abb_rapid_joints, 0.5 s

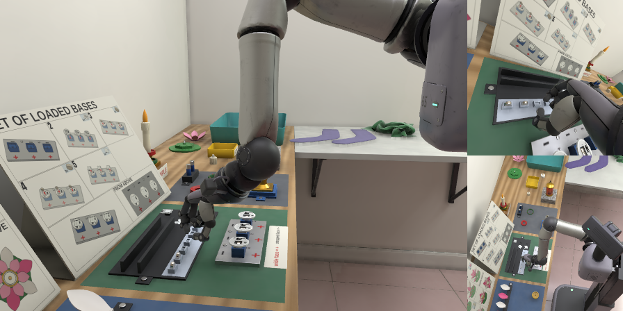R joints 114 0 23 113 47 56 1, 479 -62 43, 24 17 -96, 75 -66 7, 8, tips 14 25 91, 15 54 92, 6 36 62, -8 34 55. Torso joints 813. Base. Camera 304 532 353, 16 -96 -25, -99 -16 -1
MoveAbsJ [113.6,0.0,23.3,113.5,46.9,55.9,1.1], vmax, fine, tool0;
g_MoveTo 7.6;
Set_thumb [14.3,25.0,90.6];
Set_index [14.8,54.2,91.6];
Set_middle [5.5,36.3,61.9];
Set_ring [-8.3,33.9,55.1];
Set_torso [812.7];
Set_base [0.0,0.0,0.0];

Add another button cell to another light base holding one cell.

MoveAbsJ [113.1,7.4,17.3,111.2,8.3,40.1,-4.2], vmax, fine, tool0;
Set_thumb [14.4,25.2,90.2];
Set_index [13.9,54.5,92.2];
Set_middle [5.5,36.5,61.8];
Set_ring [-8.3,33.6,54.4];
Set_base [0.1,0.0,0.0];
